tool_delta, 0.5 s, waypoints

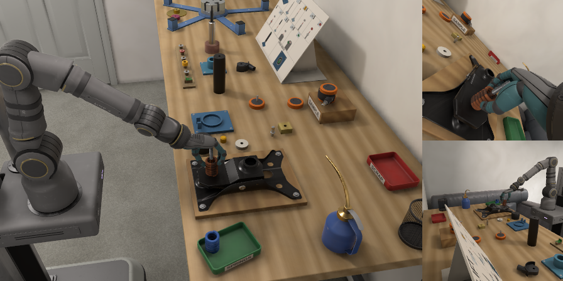R -5 719 779, 24 97 2, 97 -24 5, 29, tips 13 17 104, 20 59 105, 5 59 105. Base. Camera 817, -1 64 77, 100 1 0

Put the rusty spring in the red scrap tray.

R500527393500500500485t501513497i499494499m501493498 B500500500
